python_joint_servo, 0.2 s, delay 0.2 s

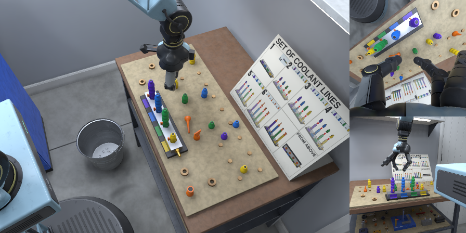R joints -26 31 -21 114 22 36 -56, 654 109 197, 4 5 -100, 69 72 6, 30, tips 0 -27 175, 30 122 160, 0 26 178, -30 120 161. Torso joints 582. Base. Camera 297 -450 957, 30 47 -83, 84 -54 0
arm.servo_j([-0.456, 0.537, -0.364, 1.990, 0.386, 0.635, -0.971])
arm.gripper.move(0.030)
arm.move_thumb(0.000, -0.027, 0.175)
arm.move_index(0.030, 0.122, 0.160)
arm.move_middle(0.000, 0.026, 0.178)
arm.move_ring(-0.030, 0.120, 0.161)
torso.move(0.582)
base.move(0.000, 0.000, 0.000)

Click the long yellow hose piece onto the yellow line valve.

arm.servo_j([-0.490, 0.688, -0.343, 1.720, 0.388, 0.753, -0.934])
arm.gripper.move(0.032)
arm.move_thumb(0.000, -0.028, 0.175)
arm.move_index(0.030, 0.125, 0.156)
arm.move_middle(0.000, 0.025, 0.178)
arm.move_ring(-0.030, 0.124, 0.157)
